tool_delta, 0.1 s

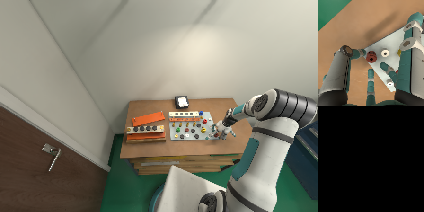R 468 832 421, 0 100 0, -11 0 99, 50, tips 0 -33 147, 109 -35 133, 19 27 146, -20 27 147, -113 -37 129. Base. Camera 1739, 0 76 65, 100 0 0

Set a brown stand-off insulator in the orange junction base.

R500500501500500500498t500502500i504499496m499499500r502499500l500500500
